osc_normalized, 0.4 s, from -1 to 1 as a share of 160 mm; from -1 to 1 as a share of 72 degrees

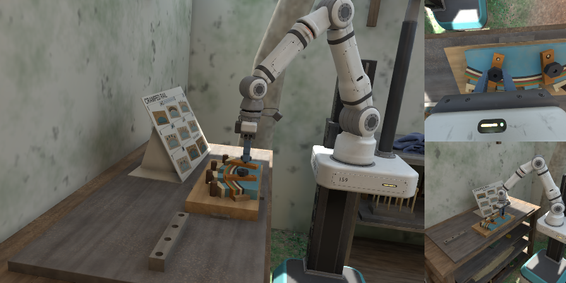R 322 -386 120, 0 0 -100, 100 4 0, 30. Base. Camera 1470 -313 457, -96 -16 -25, -18 98 7

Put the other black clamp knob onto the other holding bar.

[0.001, 0.000, 0.003, -0.001, 0.000, -0.653, 1.00, 0.000, 0.000, 0.000]
